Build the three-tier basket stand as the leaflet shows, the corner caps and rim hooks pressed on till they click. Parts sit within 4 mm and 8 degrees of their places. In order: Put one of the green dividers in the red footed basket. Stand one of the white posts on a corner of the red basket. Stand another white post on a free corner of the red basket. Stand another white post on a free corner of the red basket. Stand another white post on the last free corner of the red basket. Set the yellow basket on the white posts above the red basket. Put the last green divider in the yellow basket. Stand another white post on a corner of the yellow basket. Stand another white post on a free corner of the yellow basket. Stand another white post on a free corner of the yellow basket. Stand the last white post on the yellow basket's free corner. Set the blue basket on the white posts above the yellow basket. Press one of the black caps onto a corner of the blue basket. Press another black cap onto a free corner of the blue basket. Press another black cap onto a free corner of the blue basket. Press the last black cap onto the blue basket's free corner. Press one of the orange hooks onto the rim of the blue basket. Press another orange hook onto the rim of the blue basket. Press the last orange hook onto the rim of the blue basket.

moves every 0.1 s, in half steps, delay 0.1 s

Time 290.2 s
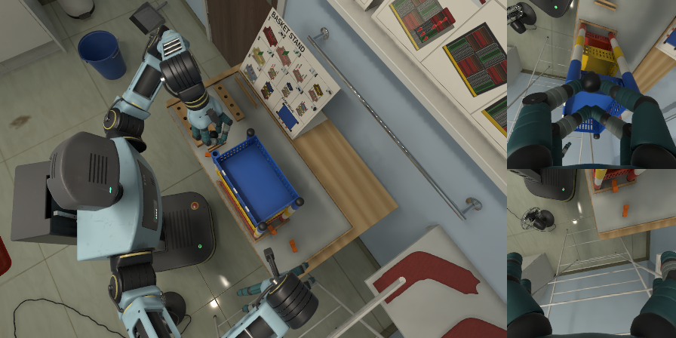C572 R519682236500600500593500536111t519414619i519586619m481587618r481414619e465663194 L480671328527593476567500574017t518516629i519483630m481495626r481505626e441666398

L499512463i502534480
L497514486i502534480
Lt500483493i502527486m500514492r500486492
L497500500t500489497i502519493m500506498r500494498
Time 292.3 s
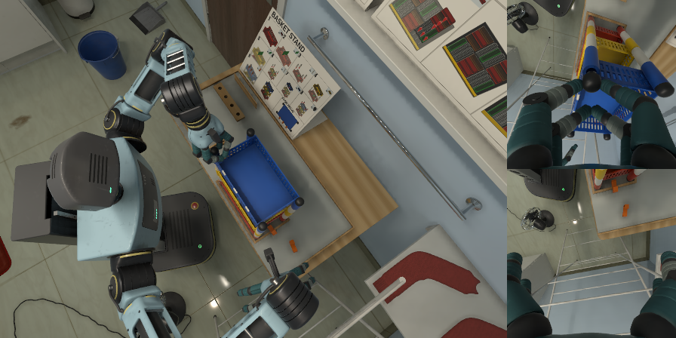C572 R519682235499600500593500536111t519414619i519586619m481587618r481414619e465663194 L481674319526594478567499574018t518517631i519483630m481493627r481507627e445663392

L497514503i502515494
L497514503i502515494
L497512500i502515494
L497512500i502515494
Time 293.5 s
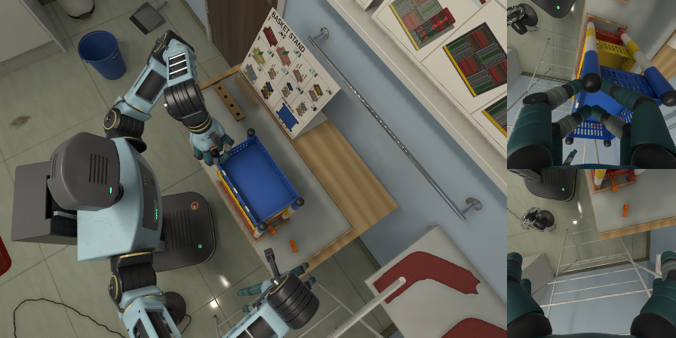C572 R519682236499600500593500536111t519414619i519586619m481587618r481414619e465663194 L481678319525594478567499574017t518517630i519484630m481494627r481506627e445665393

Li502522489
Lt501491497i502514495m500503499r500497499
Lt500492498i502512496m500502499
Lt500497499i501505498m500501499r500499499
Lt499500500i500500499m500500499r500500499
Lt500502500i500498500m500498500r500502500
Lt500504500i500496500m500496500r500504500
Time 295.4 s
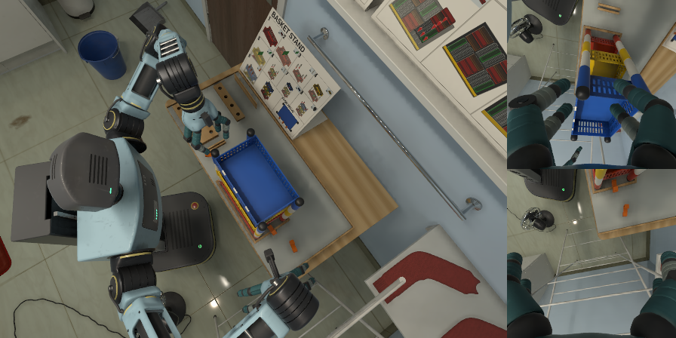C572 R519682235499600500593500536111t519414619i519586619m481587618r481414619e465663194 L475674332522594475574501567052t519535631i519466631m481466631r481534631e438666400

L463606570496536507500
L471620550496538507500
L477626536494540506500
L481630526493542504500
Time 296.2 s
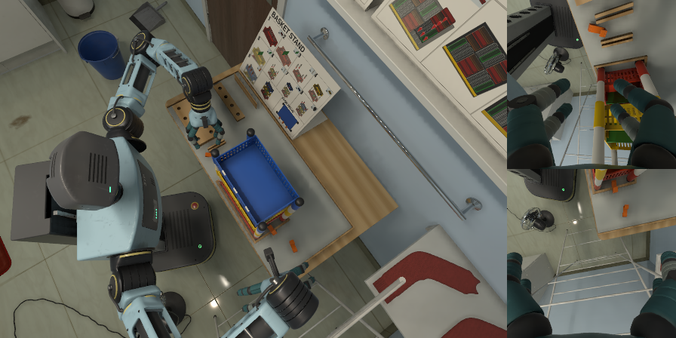C572 R519682236499600500593500536111t519414619i519586619m481587618r481414619e465663194 L466717347501592460597509524053t519535631i519466631m481466631r481534631e416693419

L492630506490532499500
L493626504490528499500
L494608503493520499500
L496584501496512499500
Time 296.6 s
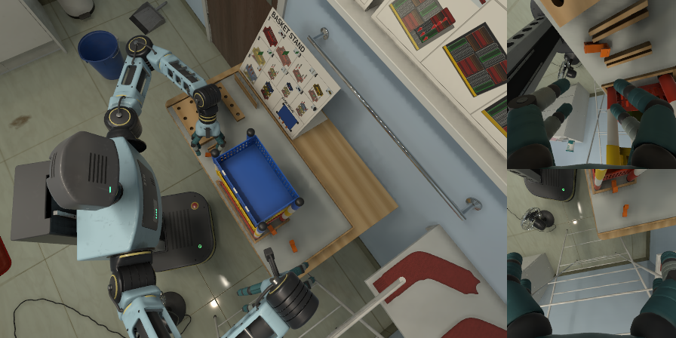C572 R519682236499600500593500536111t519414619i519586619m481587618r481414619e465663194 L465741348492588454599510504053t519535631i519466631m481466631r481534631e410700421

L496552501
L497524500501502499500
hold
hold
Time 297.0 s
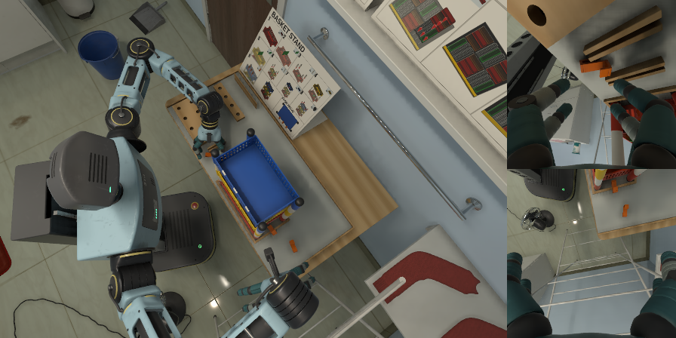C572 R519682236499600500593500536111t519414619i519586619m481587618r481414619e465663194 L465750348491588453599510500053t519535631i519466631m481466631r481534631e409702421

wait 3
L500498500
L501498499
hold
L499498499
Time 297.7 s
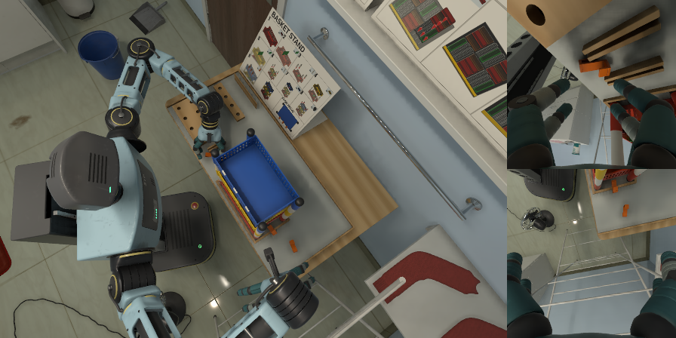C572 R519682236499600500593500536111t519414619i519586619m481587618r481414619e465663194 L465750348491588453600510500053t519535631i519466631m481466631r481534631e409703421

hold
hold
L499514499
L497530497
L497540497
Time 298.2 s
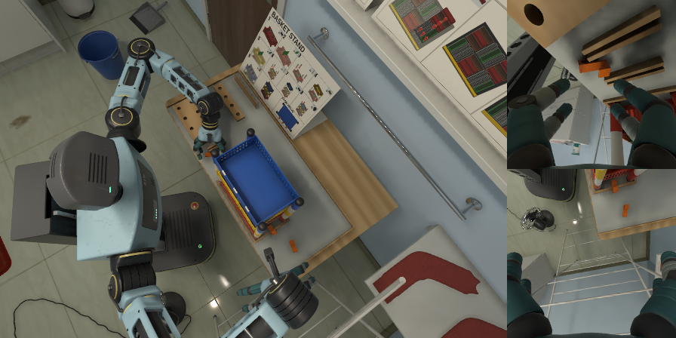C572 R519682236500600500593500536111t519414619i519586619m481587618r481414619e465663194 L465751348491588453600510500053t519535631i519466631m481466631r481534631e409703420

L496538499
L497526500
hold
hold
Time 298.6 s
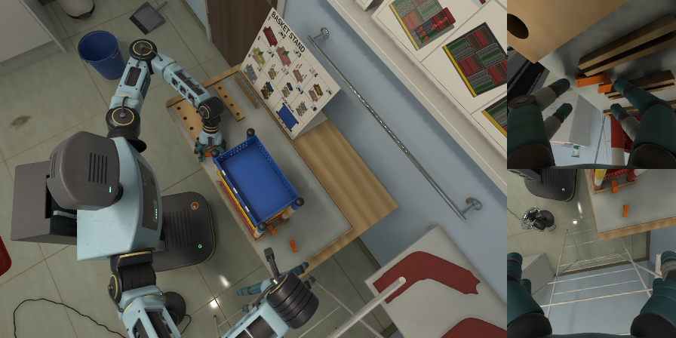C572 R519682236499600500593500536111t519414619i519586619m481587618r481414619e465663194 L465757348491588453599510500053t519535631i519466631m481466631r481534631e409704420

Lt500494500i500506500m500506500r500495500
Lt500489500i500510500m500510500
Li500505500m500505500r500495500
Lt500495500i500505500m500506500r500495500
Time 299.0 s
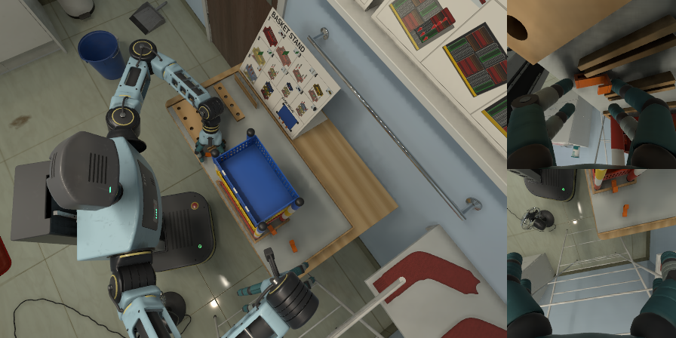C572 R519682236499600500593500536111t519414619i519586619m481587618r481414619e465663194 L465758348491588453600510500040t519528631i519471631m481471631r481531631e409704420

Lt500501500i500501500r500494500
Lt500498499i500504499m500504499r500497499
Lt500492498i500511497m500510497r500490497
Lt500487497i500518495m500517495r500484495
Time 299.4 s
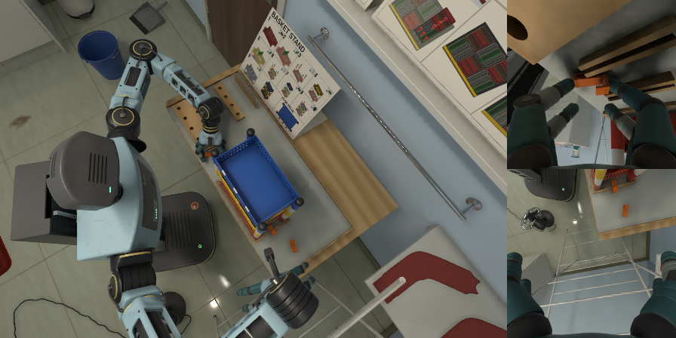C572 R519682236499600500593500536111t519414619i519586619m481587618r481414619e465663194 L465757348491588453600510500039t519527631i519472631m481475631r481526631e409704420

Lt500486496i500521494m500517494r500483495
Lt500486496i500521494m500513496
Lt500489497i500518495m500503499r500497499
Lt500492499i500514497m500495502r500505502
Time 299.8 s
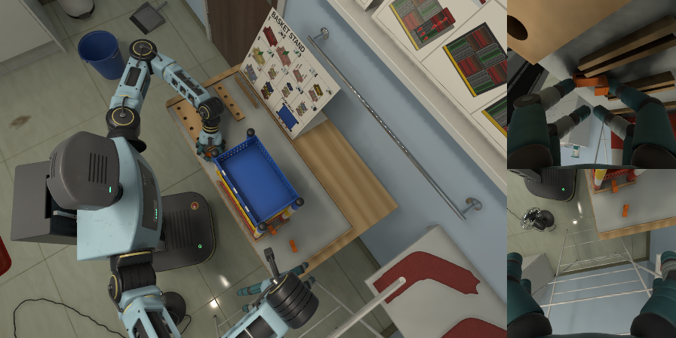C572 R519682236499600500593500536111t519414619i519586619m481587618r481414619e465663194 L465758348491588453600510500035t519524630i519473631m481491626r481510626e409704420

Lt500494499i500511498m500491503r500509503
Lt500495499i500508498m500490503r500510503
L499496499t500497500i500506499m500491503r500509503
L499482499500502500500i500505499m500493502r500507502
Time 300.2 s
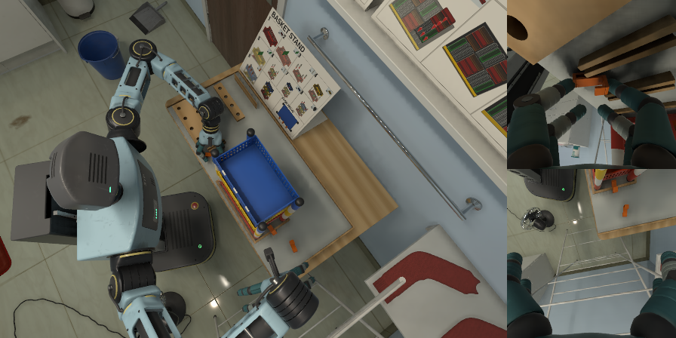C572 R519682236499600500593500536111t519414619i519586619m481587618r481414619e465663194 L465757348491588453600510500036t519524631i519472631m481484629r481518629e409704420

L499462499501506499500
L500444500504518496500i500506499
L504434501507530496500
L513434504510538496500e555488492
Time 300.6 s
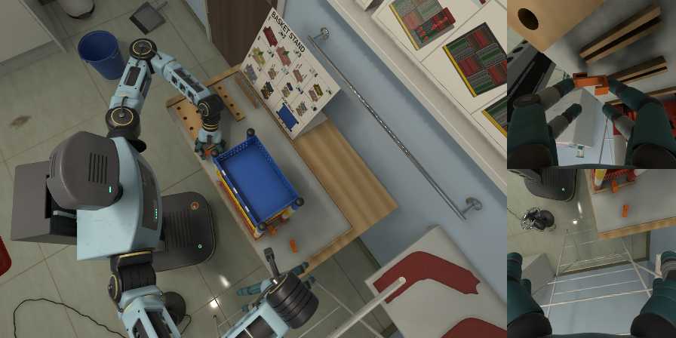C572 R519682236499600500593500536111t519414619i519586619m481587618r481414619e465663194 L465752348490589455600509496037t519525631i519472631m481479630r481523631e410703420

L519442507510542496500t500496499m500501500r500499500e562488488
L527454509508544497500i500507499e563490486
L533464512507546498500
L537474513507546501500
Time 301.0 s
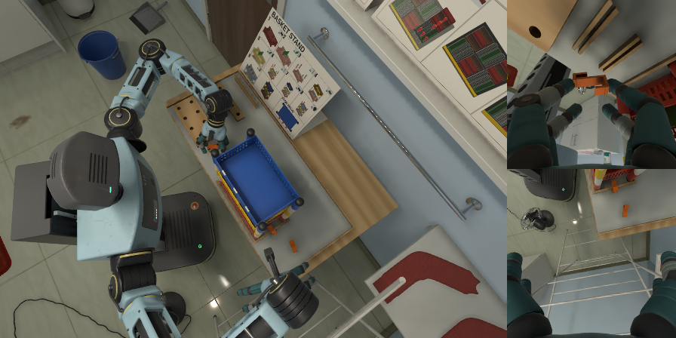C572 R519682236500600500593500536111t519414619i519586619m481587618r481414619e465663194 L468741349482591463596507471037t519525631i519472631m481479630r481523631e420701419

L541482515507546501500
L543490516506544500500i500506499m500499500r500501500
L544496518504544501500t500497499
L543504519503544503500i500505499m500498500r500502500
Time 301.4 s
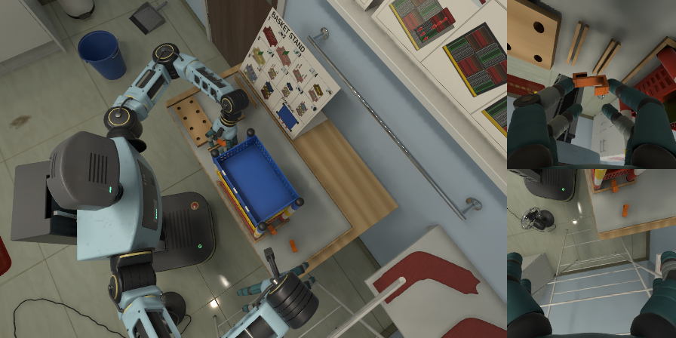C572 R519682236500600500593500536111t519414619i519586619m481587618r481414619e465663194 L476737353472592474582509443037t519525631i519472631m481480630r481522631e432701414

L541512518501544504500i500506499m500499500r500501500e555492469
L541522518501544504500t500495499i500509499m500502500r500498500e550484471
Re503500503 L539530518501544504500t500493499i500512498m500506499r500494499e545474468
L534540516500544506500t500492498i500513497m500507498r500493498e542476468
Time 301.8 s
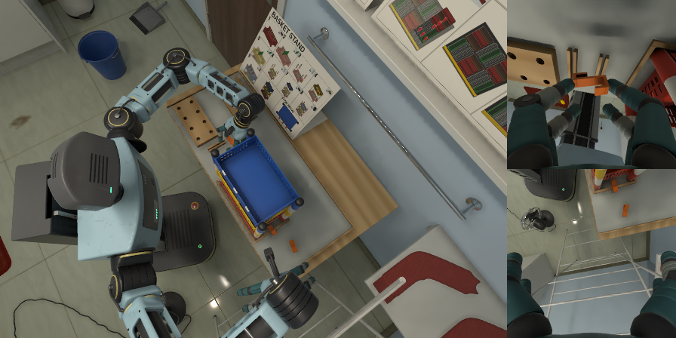C572 R519682236500600500593500536111t519414619i519586619m481587618r481414619e465663194 L484740356463591484562512423037t519525631i519472631m481479630r481523631e441700409

L526552514499544507500i500511498m500504499r500496499e539486468
L517562511499542507500t500495499i500509498m500499500r500501500e533494471
L509566508499536507500t500496499i500507498m500496501r500504501e526500475
L503560506499522504500t500497500i500506499r500505501
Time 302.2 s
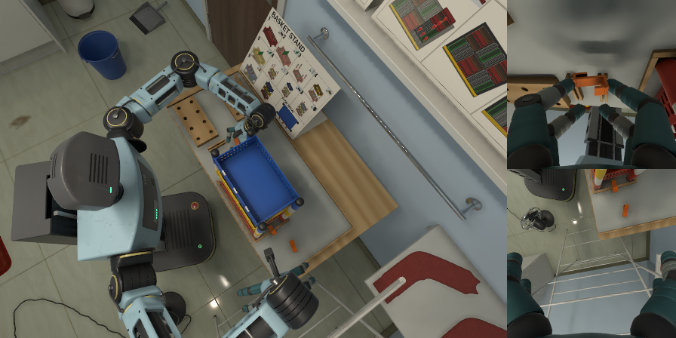C572 R519682236500600500593500536111t519414619i519586619m481587618r481414619e465663194 L489749359455589494538514409036t519524631i519472632m481483629r481518630e448697403

L500548503t500498500i500505499m500496501r500504501
L499530501m500496501r500504501
hold
Li500504499
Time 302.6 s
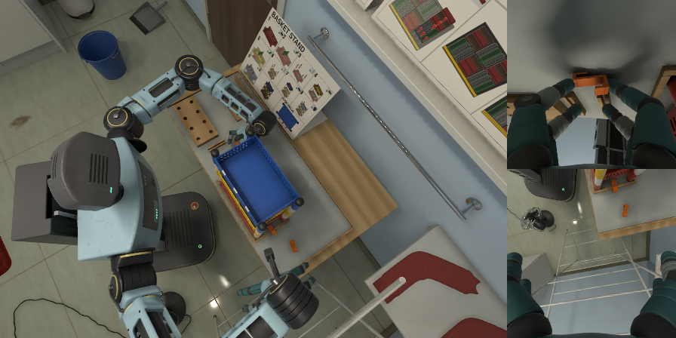C572 R519682236499600500593500536111t519414619i519586619m481587618r481414619e465663194 L489757359453588497532514406037t519525631i519472631m481479630r481523631e451699401

Lt500497499i500505499r500500499
Lt500496499i500507499m500501500r500499500
Lt500497499i500505499
Lt500499500i500502500
Lt500501500i500499500m500498500r500502500
Lt500504500i500496500m500496500r500504500
L497500500t500506500i500495500m500493500r500507500
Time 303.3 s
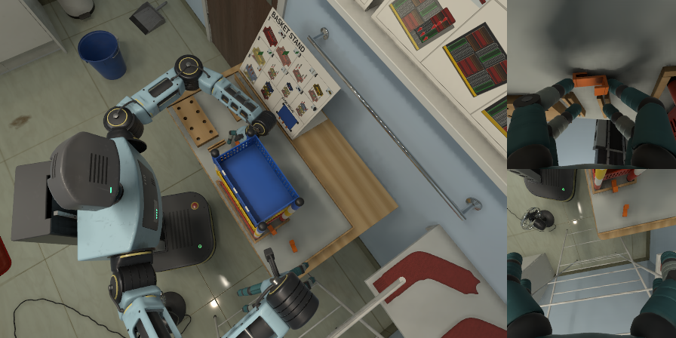C572 R519682236499600500593500536111t519414619i519586619m481587618r481414619e465663194 L489757359453588497532514406039t519525631i519470632m481478630r481524631e451699401

Lt500511500i500491499m500489500r500509500
Lt500511500i500496499
Lt500511500i500499499
Li500502500
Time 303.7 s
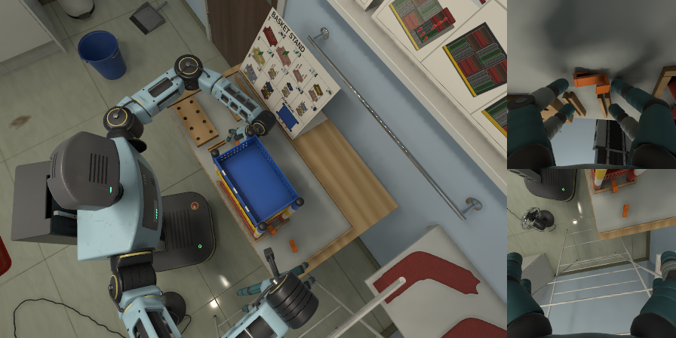C572 R519682236500600500593500536111t519414619i519586619m481587618r481414619e465663194 L489757359453588497532514406053t518533631i519464631m481468631r481532631e450699401

hold
L499498499
L499482499
L499464499500498500500t500496500i500506500m500505500r500494500
L497450497500476492500t500489500i500512500m500511500r500488500
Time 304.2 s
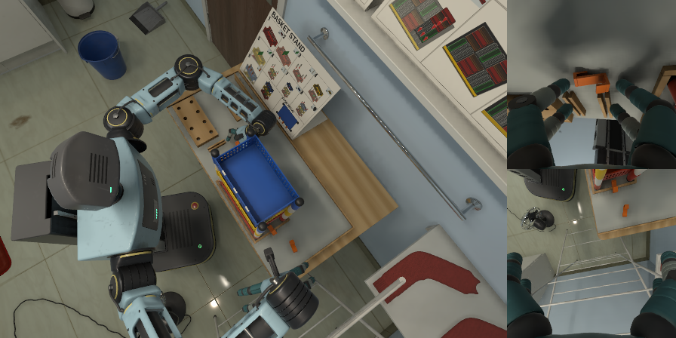C572 R519682236499600500593500536111t519414619i519586619m481587618r481414619e465663194 L489757359453588497532513406057t518538631i519466631m481467630r481533631e450699401

L497448494500452483500t500488500i500512500m500511500
L497452494498434479500t500488500i500505500m500506500r500495500
L498458493494428480500t500495500i500505500m500504500r500496500
L501460493490424482500t500495500m500503500
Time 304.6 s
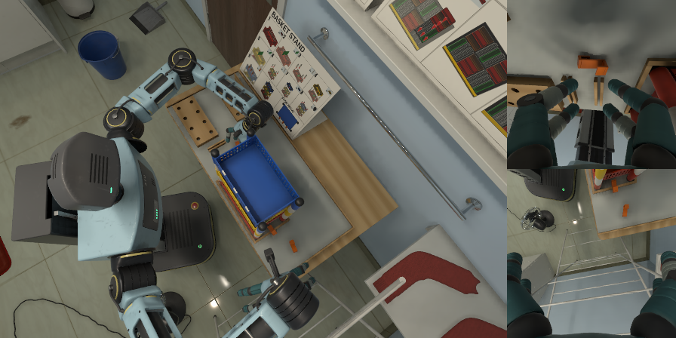C572 R519682235499600500593500536111t519414619i519586619m481587618r481414619e465663194 L490748358463592487554510417034t518526631i519476631m481476631r481523631e445696406

L504462493486424486500t500499500i500504500r500497500
L503464494484430490500t500494498i500509497m500509498r500491497
L503472494483440495500t500498499i500504499m500502499r500497499
L501484496483448497500t500494498i500510497m500509497r500491497e461498518
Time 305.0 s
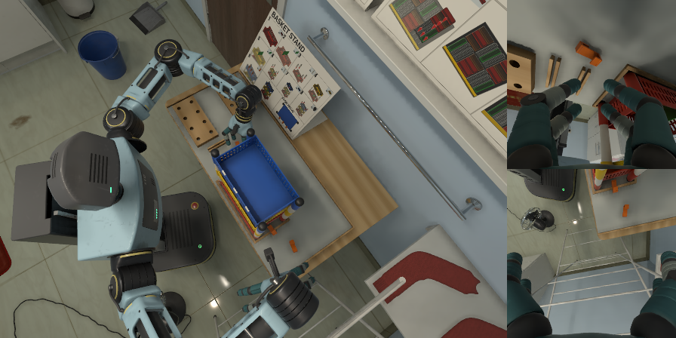C572 R519682236499600500593500536111t519414619i519586619m481587618r481414619e465663194 L491741356483593467587498450025t518522631i519481631m481480630r481520631e434695413

L503500497484454499500t500501501i500496501m500497501r500504501
L504514499479448502500r500504502
L504528501472440503500m500495502
L503536506468434505500t500501501
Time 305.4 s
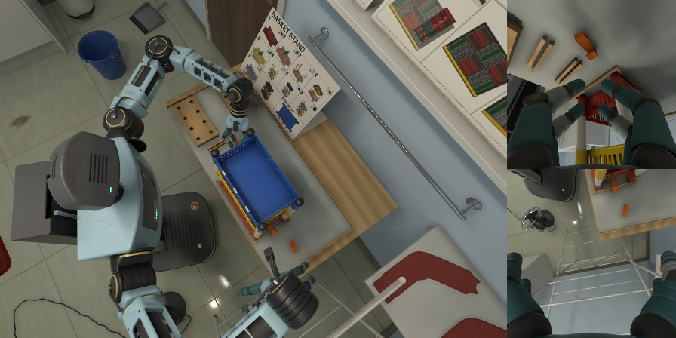C572 R519682236499600500593500536111t519414619i519586619m481587618r481414619e465663194 L492740355497589454598494481021t518519630i519483630m481482630r481518630e426695417

L502540507466438506500
L500540506472452506500
L500536503479470505500
L500524500490486502500
